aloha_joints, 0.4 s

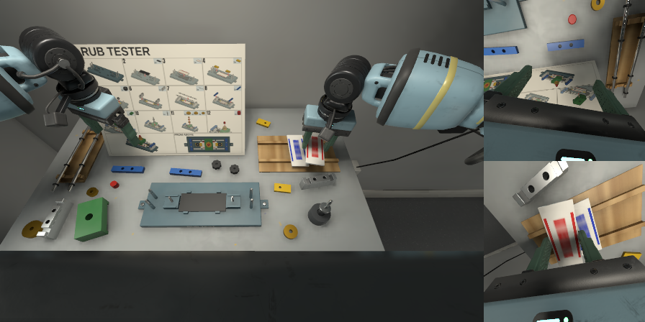R joints 109 39 -97 94 86 -80 -114, 527 -208 66, 0 0 -100, 18 98 0, 49. L joints 110 55 -89 97 -92 88 20, 519 328 120, 0 0 -100, 36 93 0, 110. Torso joints 436. Base. Head 0 56. Camera 169 0 514, 56 0 -83, 0 -100 0
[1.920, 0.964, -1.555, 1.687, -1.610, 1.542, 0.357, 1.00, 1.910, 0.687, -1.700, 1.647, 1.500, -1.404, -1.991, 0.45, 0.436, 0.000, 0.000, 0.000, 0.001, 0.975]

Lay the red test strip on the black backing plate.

[1.922, 0.965, -1.554, 1.688, -1.610, 1.544, 0.357, 1.00, 1.936, 0.572, -1.663, 1.749, 1.511, -1.468, -1.479, 0.39, 0.435, 0.000, 0.000, 0.000, 0.000, 0.975]
